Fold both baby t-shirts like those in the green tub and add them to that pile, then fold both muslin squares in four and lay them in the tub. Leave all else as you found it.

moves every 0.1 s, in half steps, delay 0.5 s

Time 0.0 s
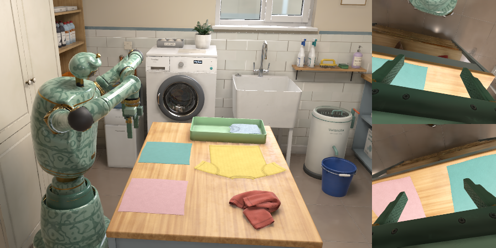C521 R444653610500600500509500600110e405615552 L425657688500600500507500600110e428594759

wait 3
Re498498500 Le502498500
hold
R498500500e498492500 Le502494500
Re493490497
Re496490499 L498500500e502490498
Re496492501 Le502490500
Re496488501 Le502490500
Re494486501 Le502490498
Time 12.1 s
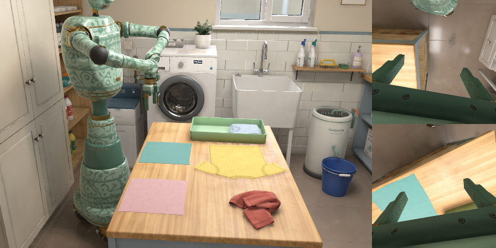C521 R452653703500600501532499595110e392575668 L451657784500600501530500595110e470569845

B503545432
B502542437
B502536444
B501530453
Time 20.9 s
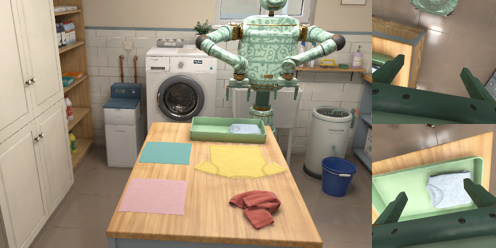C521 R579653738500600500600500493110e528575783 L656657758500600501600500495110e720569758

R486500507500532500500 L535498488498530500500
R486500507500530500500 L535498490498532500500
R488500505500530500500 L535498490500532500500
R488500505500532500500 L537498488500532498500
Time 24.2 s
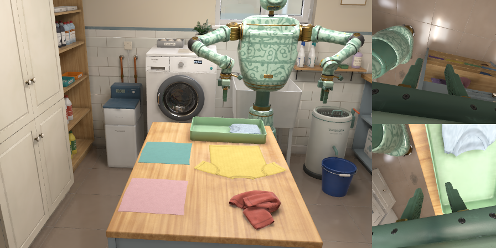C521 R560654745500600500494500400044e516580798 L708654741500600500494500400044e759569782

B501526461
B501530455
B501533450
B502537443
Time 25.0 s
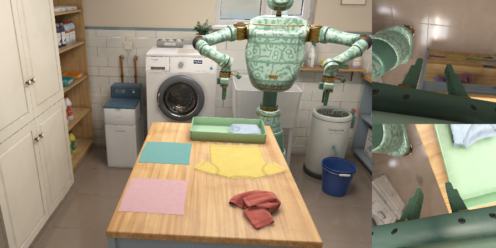C521 R561654758500600500477500403044e528580821 L705654728500600500477500403044e763569757

B503550424
B504553421
B504553421
B504554418
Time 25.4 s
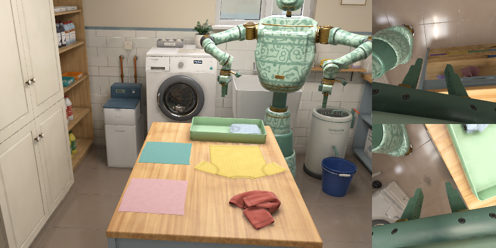C521 R564654772500600500459500409044e544580840 L700654715500600500459500409044e762569732

B504554417
B504554418
B504555417
B504554418
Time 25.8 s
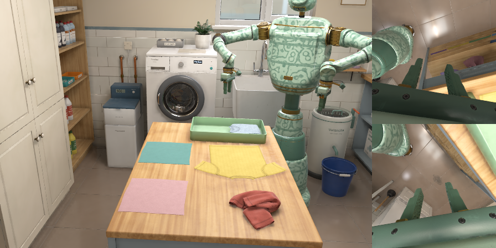C521 R571654788500600500439500421044e568580859 L690654701500600500439500421044e754569702

B504554419
B504552422
B504550424
B503548427
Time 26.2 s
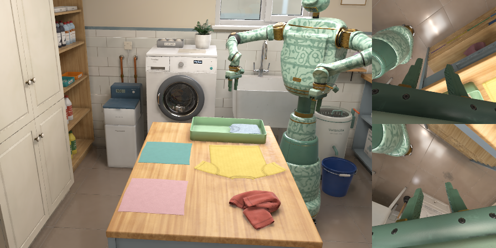C521 R584654805500600500419500442044e598580873 L674654688500600500419500442044e738569673

B503546430
B503543435
B502541439
B502537444
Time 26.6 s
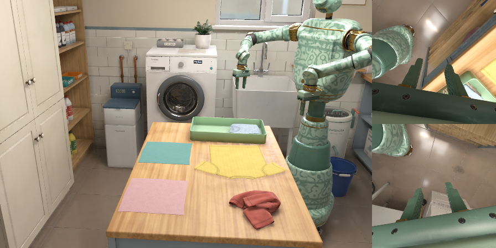C521 R597654814500600500408500461044e629580878 L659654680500600500408500461044e716569651

B502534448
B501530455
B501526461
B501522467
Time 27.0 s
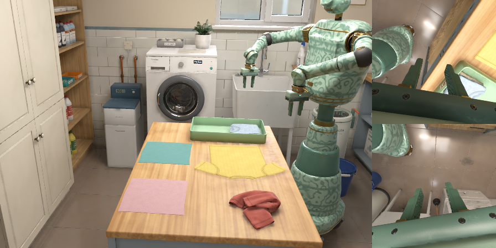C521 R612654821500600500402500481044e655580876 L644654677500600500402500481044e694569636

B500518473
B500513479
B500509486
B500505493
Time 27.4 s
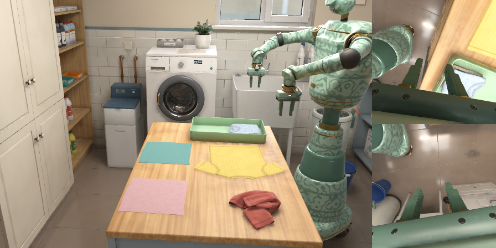C521 R624654824500600500400500497044e673580872 L632655676500600500400500497044e677569629

hold
hold
hold
B500502500
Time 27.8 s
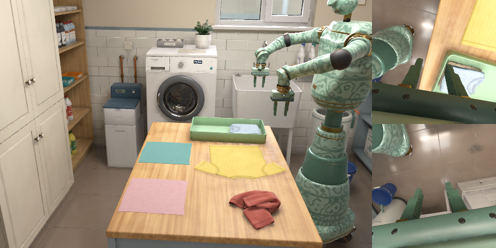C521 R628654824500600500400500504044e682580869 L627655677500600500400500504044e669569626

B501506500
B502512500
B503519500
B503526499
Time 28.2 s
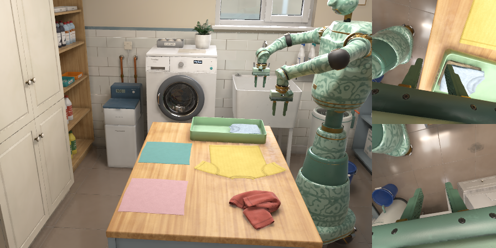C521 R629655824500600500400500504044e682580869 L627654677500600500400500504044e669569626

B504531499
B505536500
B505541500
B506546499
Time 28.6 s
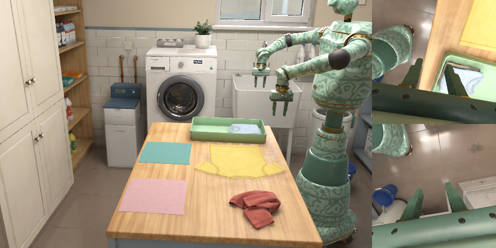C521 R628655821500600500400500504044e681580864 L626654673500600500400500504044e668569621

B507550499
B507553499
B508557499
B508557499
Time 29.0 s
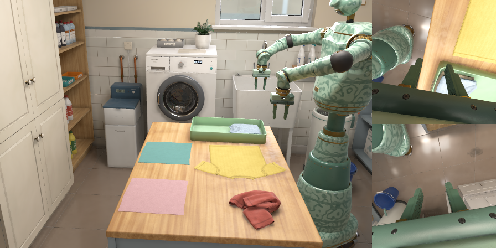C521 R626655806500600500400500504044e678580848 L623654659500600500400500504044e665569605

B508559499
B508561499
B508561499
B508559499
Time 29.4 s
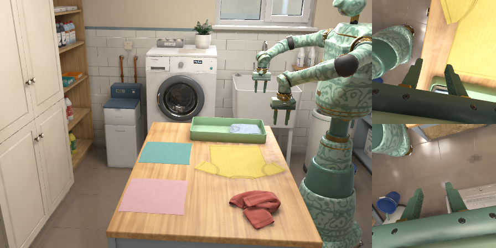C521 R622655784500600500400500505044e674580825 L619654636500600500400500505044e660569582

B508558499
B508556499
B507553499
B507551499
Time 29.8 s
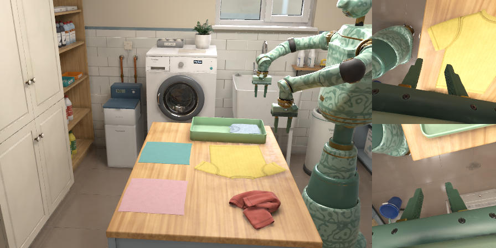C521 R617655758500600500400500505044e670580799 L614654610500600500400500505044e655569556

B506545500
B505541500
B505537499
B504531499
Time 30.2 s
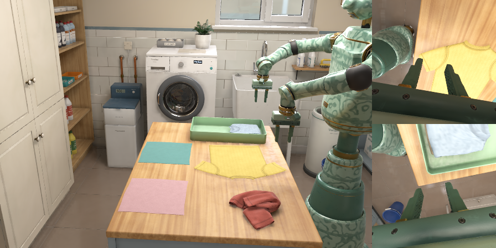C521 R612655730500600500400500505044e665580774 L608654582500600500400500505044e649569531

B504526500
B503520500
B502513500
B501506500
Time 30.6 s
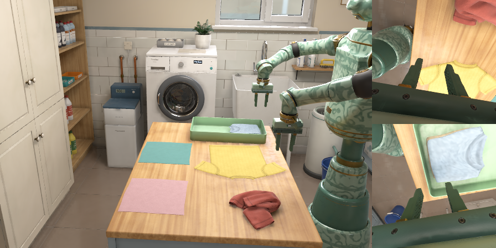C521 R609654713500600500400500506044e662580756 L605654566500600500400500506044e646569513

hold
hold
hold
hold
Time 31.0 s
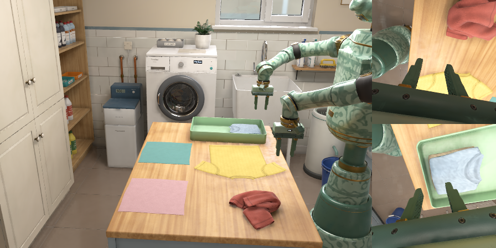C521 R607654703500600500400500506044e660580747 L603655555500600501400500506044e644569504

hold
hold
hold
R500498500e500504502 Le502504498
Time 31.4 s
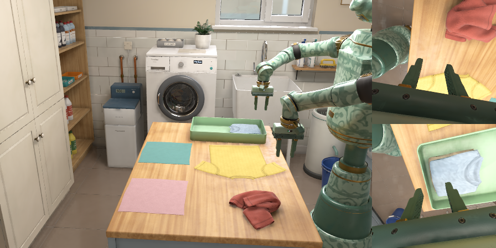C521 R607655703500600500400500506044e660580747 L603654555500600500400500506044e644569504

Re500508504 L500498500e502508496
R502498500 Le502508496
Re500508504 Le502508496
Re500510504 L502498500e502510496
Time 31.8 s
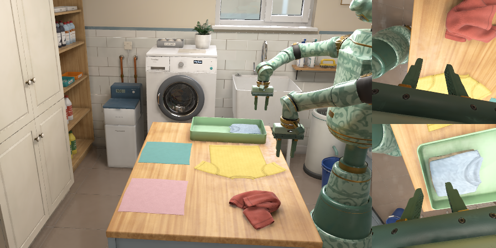C521 R607654703500600500400500506044e660580747 L603654555500600500400500506044e644569504

Re500514504 Le504514494
Re500514504 Le504514494
R500498500e500516504 L500498498e502514494
Re500516506 Le502516494
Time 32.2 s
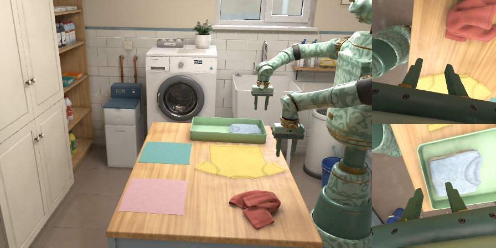C521 R607654703500600500400500506044e660582748 L602654555500600500400500506044e644571503

Re498518506 Le502520494
Re498520506 Le502520494
Re498522504 L502498500e502522494
Re498522504 Le504522494
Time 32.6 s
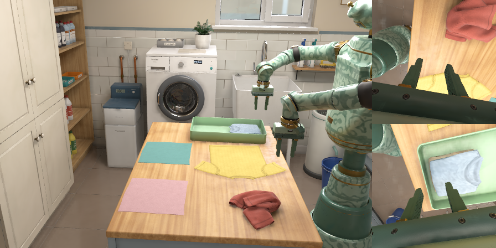C521 R607654703500600500400500506044e660585749 L603654555500600500400500506044e645574502

Re498524506 Le502524494
Re498526506 Le502526494
Re496526504 Le502526494
R502498500e496522504 Le502524496
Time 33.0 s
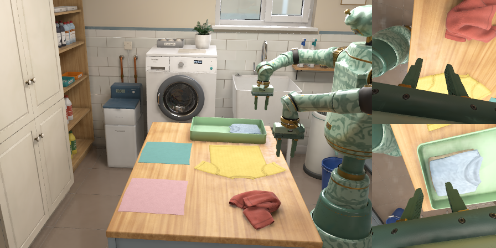C521 R607654703500600500400500506044e660590750 L603654555500600500400500506044e646579500

R502498502e496522504 L502498500e500524496
Re496526504 Le500526496
Re494526502 L502500500e500526496
Re494524502 Le500524496
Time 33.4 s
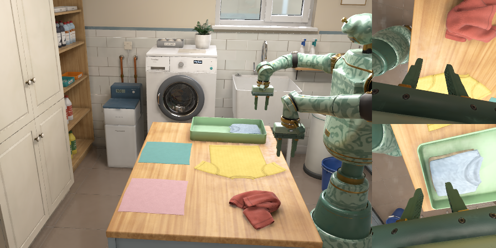C521 R607654703500600500400500506044e660595751 L603654555500600501400500506044e646584499

Re494522502 Le498524498
Re494520502 Le498522498
Re494522502 Le498522498
R502500500e494522502 Le498522498
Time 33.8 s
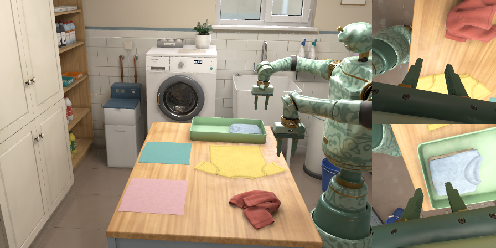C521 R607654703500600500400500506044e659601752 L603654555500600501400500505044e646590498

R502500500e492522502 L502500500e498524498
Re490526503 Le496526498
R500500500502500500500e490528501 Le496530500
Re490524501 Le496524498
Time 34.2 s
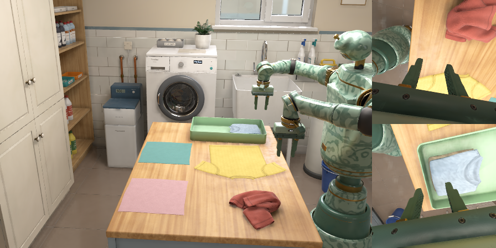C521 R607654703500600500400500506044e658606753 L603654555500600501400500505044e646595497

Re492518500 L502500500e496518500
R502500500e494518502 Le496518500
Re492520502 Le496520500
Re490524501 Le496524500
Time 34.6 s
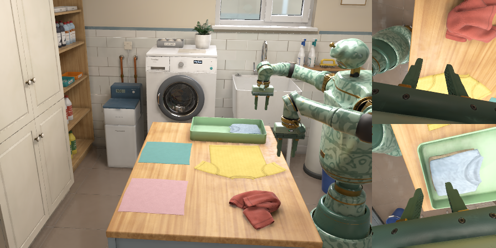C521 R607654703500600500400500506044e656611753 L603654555500600501400500505044e646601497

Re488528501 Le494528500
R502500500e488526501 Le492526500
Re490520501 L502500500e494522500
Re492516500 Le494518502
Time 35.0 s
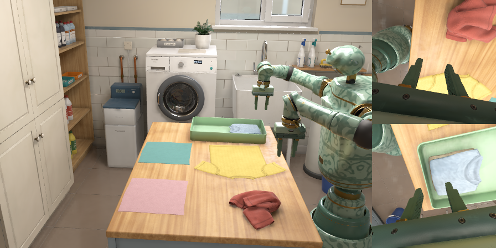C521 R607654703500600500400500506044e655615754 L603654555500600501400500505044e645605497

Re492516500 Le494516502
Re492514500 Le494512502
R500502500e494512500 L502502500e496512502
Re494510500 Le496510502
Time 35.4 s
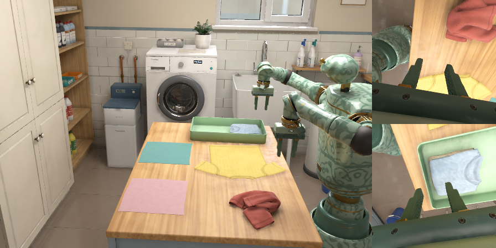C521 R607654703500600500400500506044e653621754 L603654555500600501400500505044e644611497

hold
Re496506500 Le496506502
hold
hold
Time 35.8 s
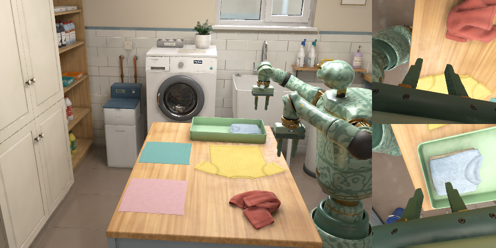C521 R607654703500600500400500506044e651624754 L602654555500600501400500505044e643614497

hold
hold
R497502490500500500492 L507504520500500500492
R493502476 L513510541
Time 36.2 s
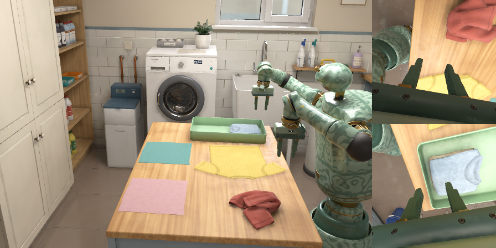C521 R607654703500600500400500506044e650625754 L603654555500600501400500505044e642616497

R488502465500498500500 L520514561
R485504455 L527518575
R485508453500498500500 L525522579500498500500
R485510455498498500500 L525524579
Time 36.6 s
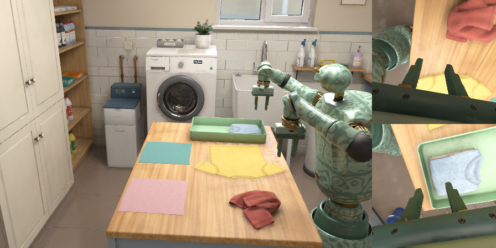C521 R607654702500600500400500506044e649625753 L603654556500600501400500505044e642615498

R485512459498498500500 L522526573
R489512459 L522526569
R490514461500498500500 L520528563502498500500
R492518462 L516530561
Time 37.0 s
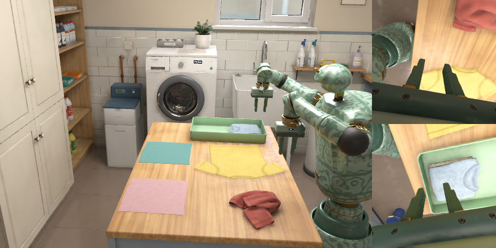C521 R604655694500600501400500505036e641625748 L607658570500600500400500505036e633610505

R494520464498498502500 L513532555500498500500
R494520468498498502500 L511532551
R496524470500498500500 L509534546
R498530470 L505536542502498500500
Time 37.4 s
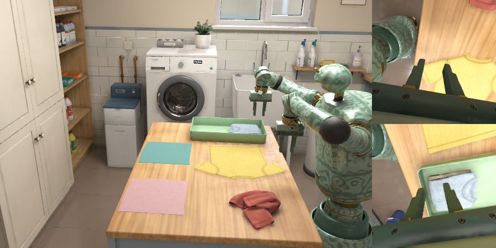C521 R600658684500600500400500504036e633626743 L612664586500600499400500504036e623607516

R498544474 L502538538
R499558476 L504540534502500500500
R499572478 L504544530
R501578480e490556493 L502544526
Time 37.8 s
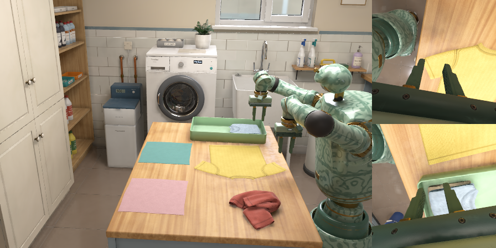C521 R599663677500600500400500502036e628628738 L614671598500600499400500503036e615607528

R501566484 L501536520
R499546490 L503526512
R502524494 L502514506
hold
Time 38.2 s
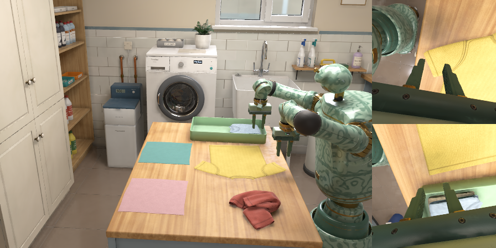C521 R598674671500600501400500502036e624636735 L615680606500600499400500502036e608611537

hold
hold
hold
R500504502 L502504496
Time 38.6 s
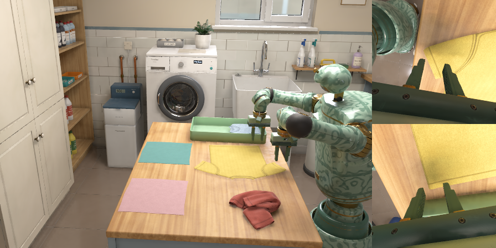C521 R598687668500600501400500502036e623643734 L615687609500600499400500502036e606615541

R498508502 L500508494
R496514502 L500512492
R496518504 L501518490
R498518504 L500520492
R500518502 L500518494
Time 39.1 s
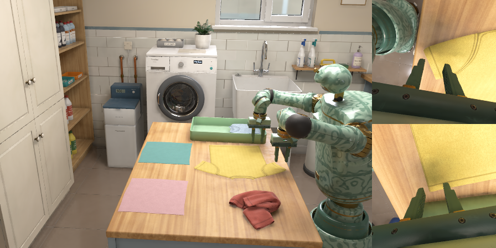C521 R598688668500600500400500502036e623644734 L615688609500600500400500502036e605615540

R500520500 L500520496
R500520500 L502520498
R500516500498500500500 L500516500
R500510500 L502510502
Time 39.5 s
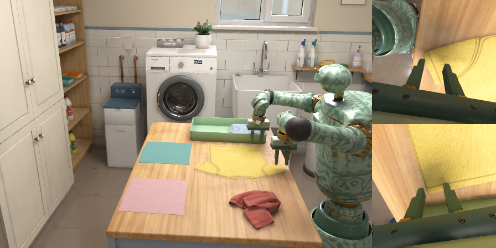C521 R597692669500600500400500502036e624646735 L615692608500600500400500502036e605618539

R502504500 L502504502
hold
L500500498
hold
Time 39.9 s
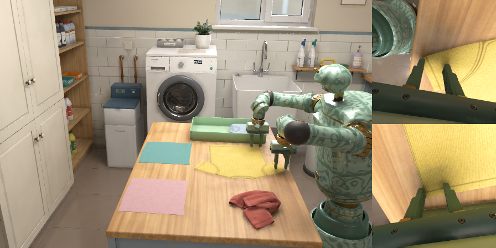C521 R597696669500600500400500502036e624648735 L615696607500600500400500502036e604621539

hold
hold
hold
hold
